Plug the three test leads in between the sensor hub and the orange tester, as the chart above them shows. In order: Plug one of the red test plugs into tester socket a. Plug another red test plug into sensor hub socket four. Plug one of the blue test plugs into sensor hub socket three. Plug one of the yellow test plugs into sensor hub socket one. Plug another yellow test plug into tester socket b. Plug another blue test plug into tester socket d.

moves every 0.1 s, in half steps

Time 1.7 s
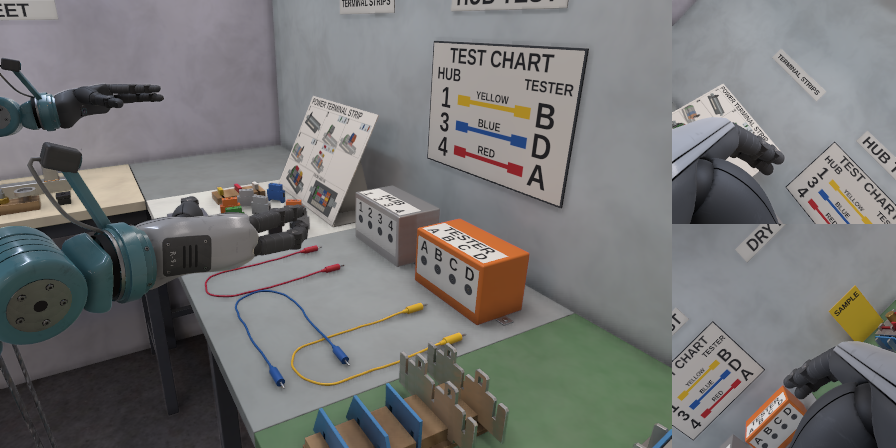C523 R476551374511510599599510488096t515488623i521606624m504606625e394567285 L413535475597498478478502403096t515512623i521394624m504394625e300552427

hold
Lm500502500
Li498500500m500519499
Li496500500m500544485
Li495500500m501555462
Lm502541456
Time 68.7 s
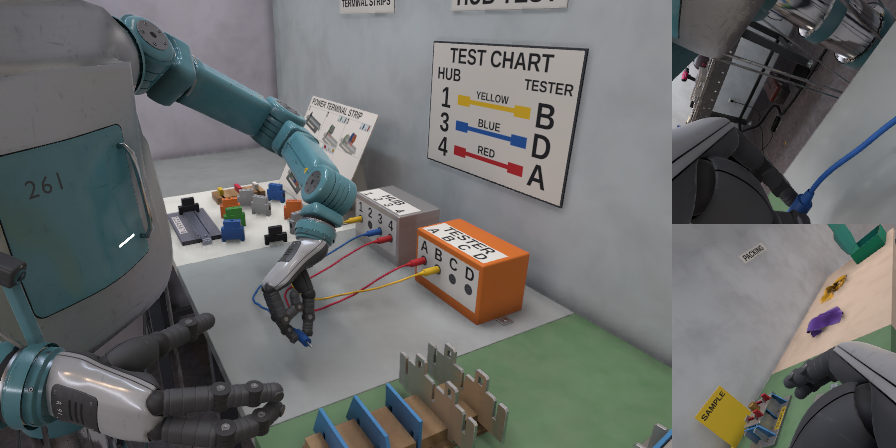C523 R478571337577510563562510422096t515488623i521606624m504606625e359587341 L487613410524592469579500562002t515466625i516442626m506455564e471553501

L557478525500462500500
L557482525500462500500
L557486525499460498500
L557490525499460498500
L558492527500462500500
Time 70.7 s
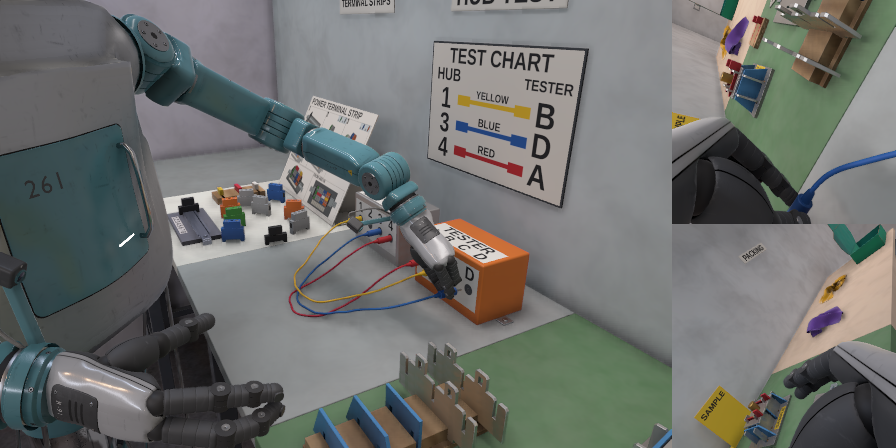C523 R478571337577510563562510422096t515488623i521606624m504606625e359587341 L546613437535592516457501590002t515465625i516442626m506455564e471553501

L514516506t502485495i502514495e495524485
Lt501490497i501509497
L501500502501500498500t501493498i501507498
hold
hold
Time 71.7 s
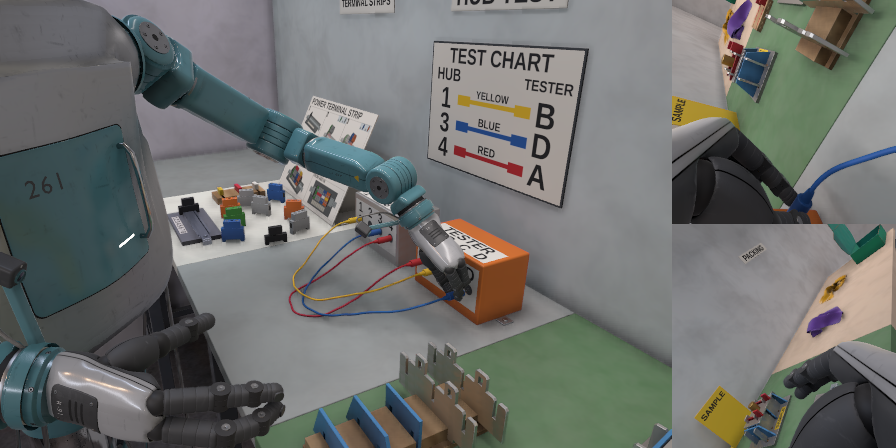C523 R478571337577510563562510422096t515488623i521606624m504606625e359587341 L551615439534592519451500587002t515465624i516442626m506455564e470558497

L508500506
L505500503
hold
Lt500492497i501508497
Lt501490497i502510497m500500499
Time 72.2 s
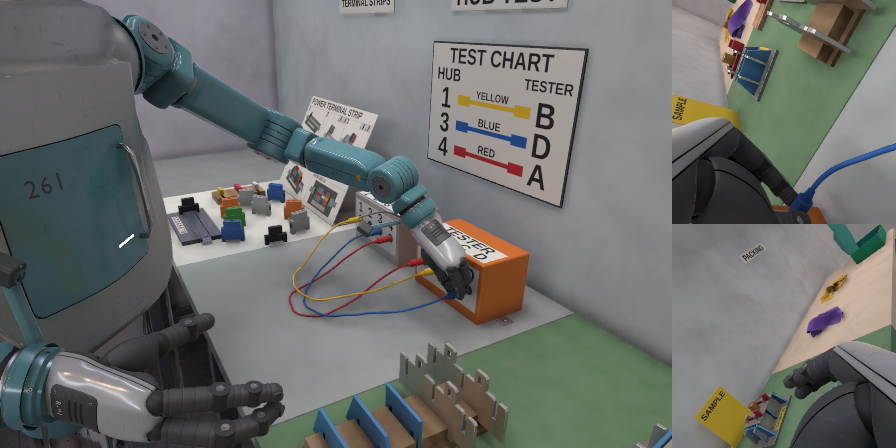C523 R478571337577510563562510422096t515488623i521606624m504606625e359587341 L551615440534592519451500587002t516465624i516442626m506455564e470558497

L502500501t501486495i502514495
Lt502478492i504521491m500501500
L505498503t503470487i506529486
L510498505t503469485i506530484
L513500509
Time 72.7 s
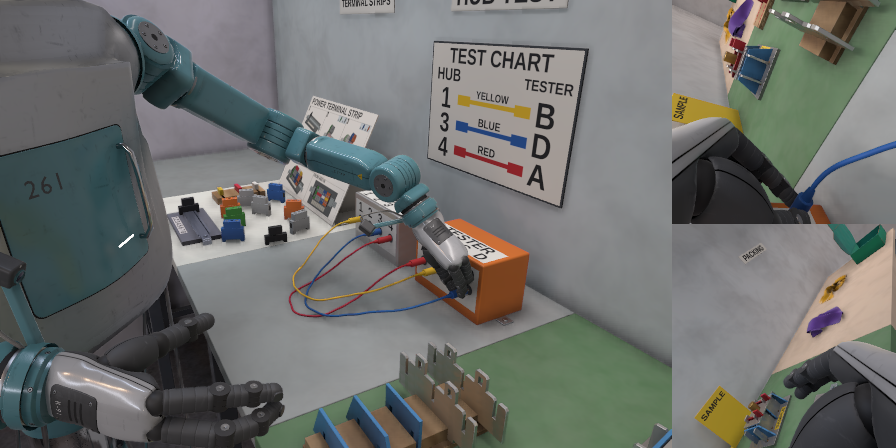C523 R478571337577510563562510422096t515488623i521606624m504606625e359587341 L552614440534592519451500587000t516464624i516443625m506456564e470558497

L514500511m500499499
L514500512i506530484
L517500516
L519502515
L515502514
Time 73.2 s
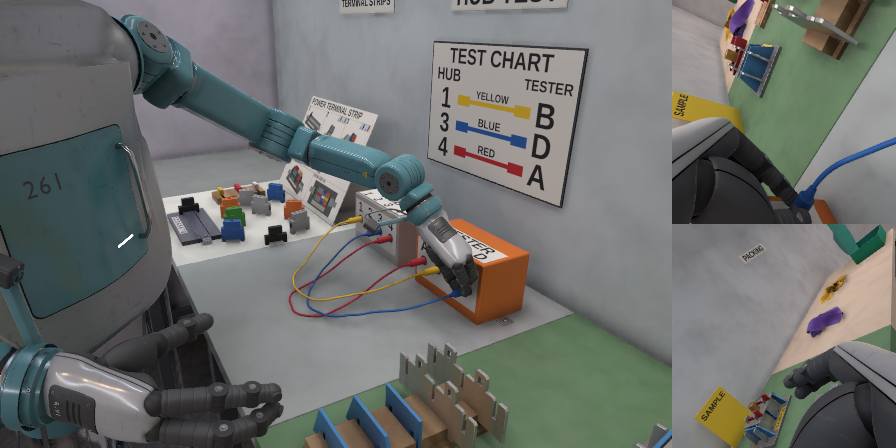C523 R478570337577510563562510422096t515488623i521606624m504606625e359587341 L554614441534592518452500588000t517464624i516443625m506455563e471557496

hold
hold
L504502507t501471487
L498502501i506529485
L495502497
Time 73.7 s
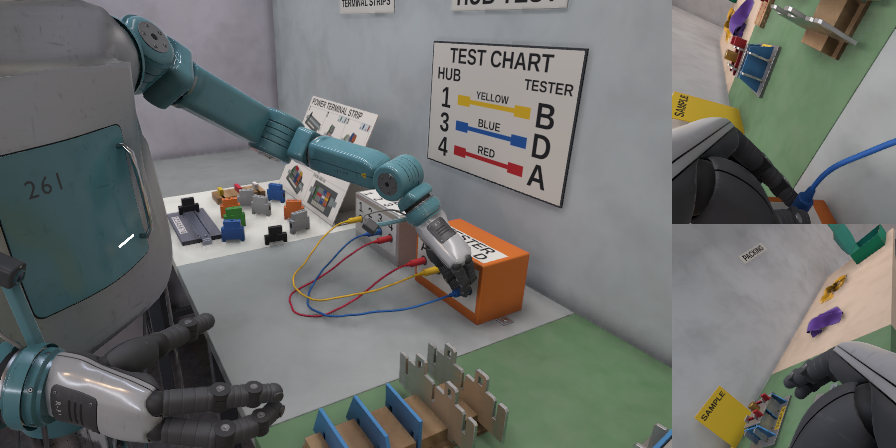C523 R478571337577510563562510422096t515488623i521606624m504606625e359587341 L554614441534592519451500587000t516464624i516443625m506455563e471558497

L493502496t502472488i506528486
Lt502475489i505525488
Lt502479492i504521491
Lt503476490i504524489
Lt503474489i505526488
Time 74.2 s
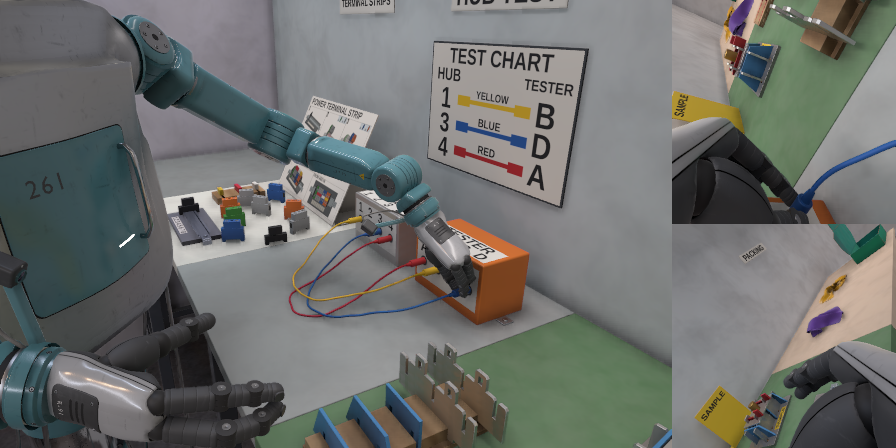C523 R478571337577510563562510422096t515488623i521606624m504606625e359587341 L553614441535592519451500587000t515464624i517443626m506455563e471558497

Lt503479492i504521491
L495498497t500493498i500508498
L495494497t500501500i500499500
L492480494498502501500t500502500
L484462490498506501500t501502500i500499499
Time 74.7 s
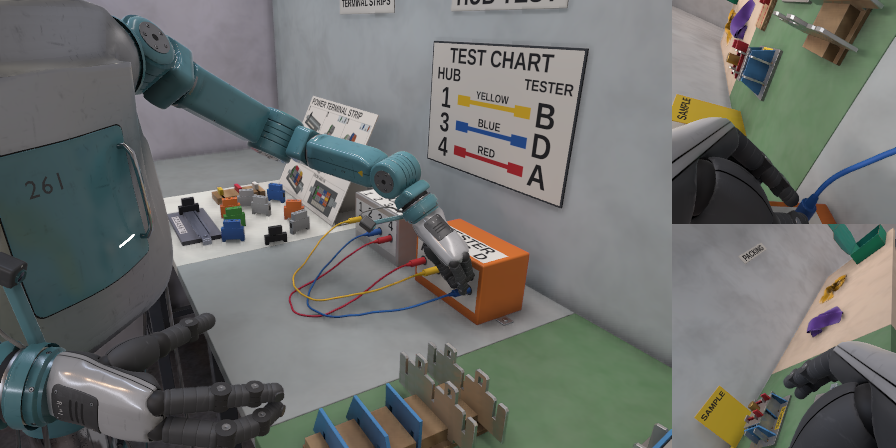C523 R478571337577510563562510422096t515488623i521606624m504606625e359587341 L552612440535592518452501588002t514465624i516442626m506455563e470558497

L471444486500512500500t501504500i500496500m500500502
L459432481500516500500t500508500i499491500m500499504
L442430473501520502500t500513500i499486500m500501505
L432432468501524502500t500516500i499483500m500502507e495464531
L430440467500526500500t501518500i500482500m500502506
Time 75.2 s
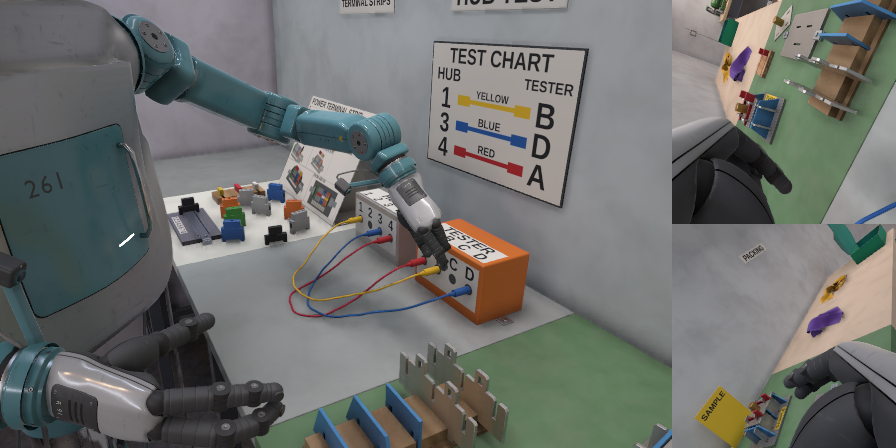C523 R478570337577510563562510422096t515488623i521606624m504606625e359587341 L538594433537592512468500595025t515481624i515425626m507456570e469550505

L434450468500524500500t500518500i500483500m500501505
L448464474501520502500t500512500m500500503
L465474481500514500500
L483486491
Lm500500501
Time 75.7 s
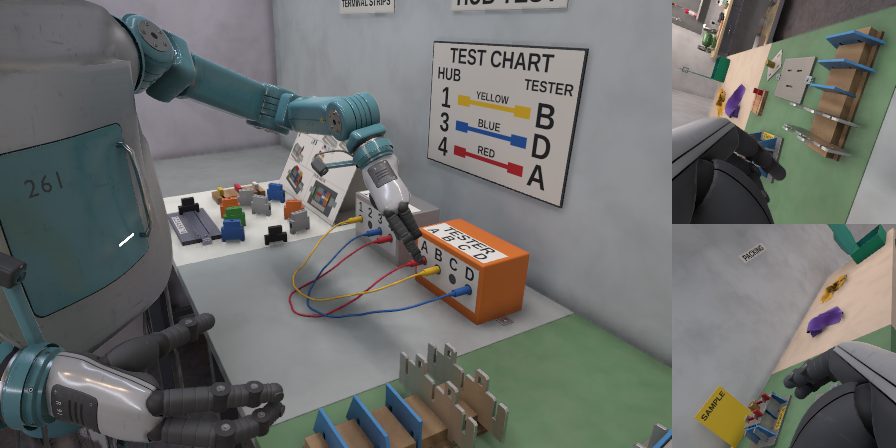C523 R478571337577510563562510422096t515488623i521606624m504606625e359587341 L528587428539592508480500598047t515496624i515411625m506456574e468546508

L500500500
hold
hold
hold
hold
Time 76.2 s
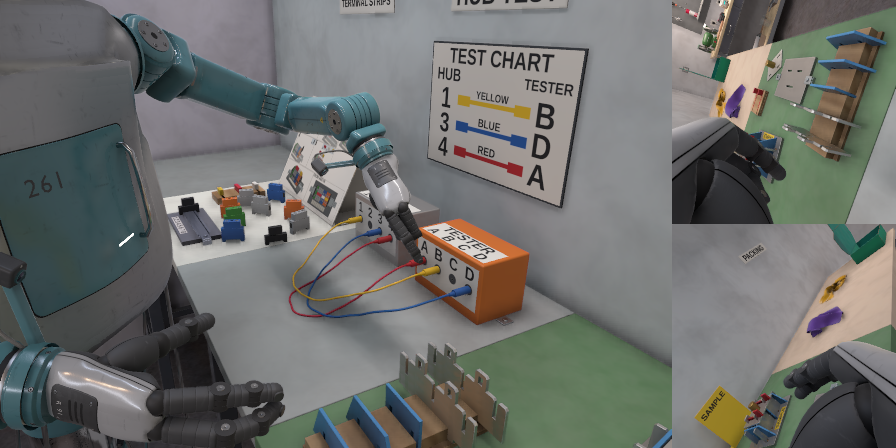C523 R478571337577510563562510422096t515488623i521606624m504606625e359587341 L528587428539592508480500598047t515496624i515411625m506457574e468546508

hold
hold
hold
hold
hold
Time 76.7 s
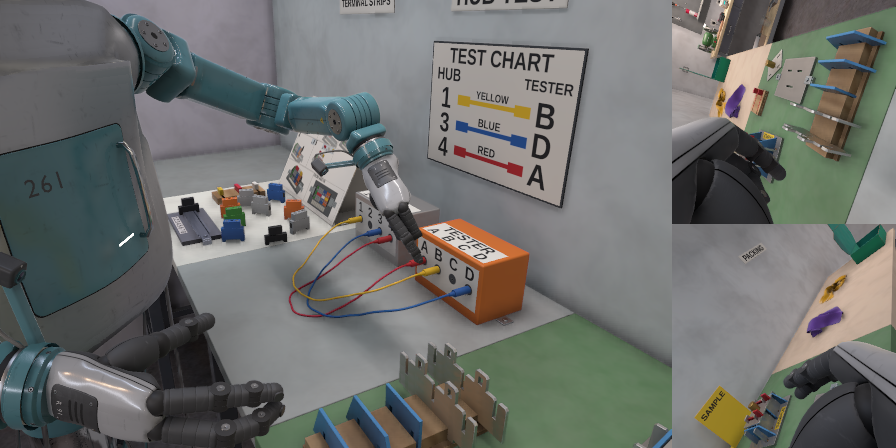C523 R478571337577510563562510422096t515488623i521606624m504606625e359587341 L528587428539592508480500598047t515496624i515411625m506457574e468546508

done
